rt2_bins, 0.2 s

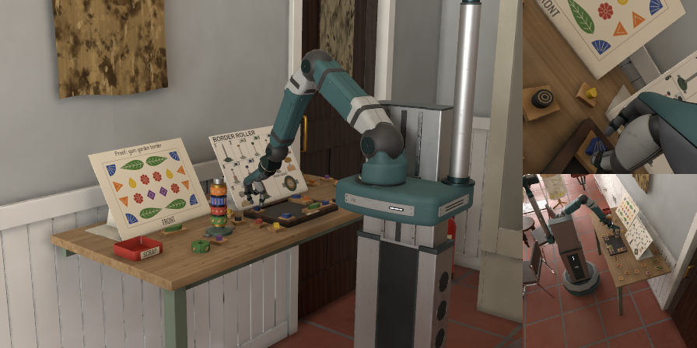R -84 -584 57, -20 -1 -98, 1 -100 1, 16, tips 15 25 125, 16 68 126, 7 43 72. Base. Camera 1593 885 674, -74 -64 -23, -65 76 0

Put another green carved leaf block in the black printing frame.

0 143 125 156 127 122 127 213 128 128 128 128 128 128 127 128 129 128 128 128
